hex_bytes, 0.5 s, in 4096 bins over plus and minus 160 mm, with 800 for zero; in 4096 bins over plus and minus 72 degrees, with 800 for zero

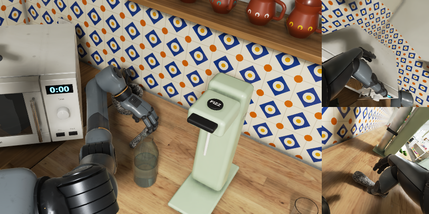R -7 849 921, 14 98 11, 84 -7 -53, 54, tips 17 12 124, 27 82 125, 6 82 125, -16 82 121. L -449 526 832, 78 40 49, 61 -26 -75, 96, tips 17 13 122, 29 -106 124, 6 -107 125, -18 -107 121. Camera 1831, 4 64 77, 100 -6 0

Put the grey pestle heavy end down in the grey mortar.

7937F190880D80F86D719800800800800800800800800800800800800800800800800800800000800800800800800800800800800800800800
